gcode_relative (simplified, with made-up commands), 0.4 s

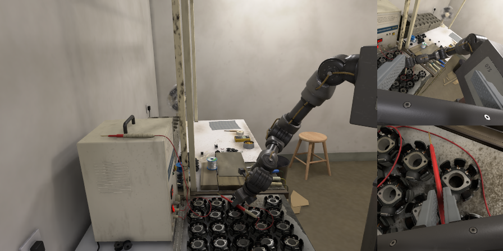R 344 -510 55, -6 -58 -81, -100 10 0, 12. L 424 39 720, -36 -87 -32, -93 30 23, 110. Camera 1141 86 734, -64 -71 -30, -73 68 -5

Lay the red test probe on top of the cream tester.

T1 G91 G1 X0.7 Y3.9 Z49.0 A1.4 B-0.2 C2.1 S0.0
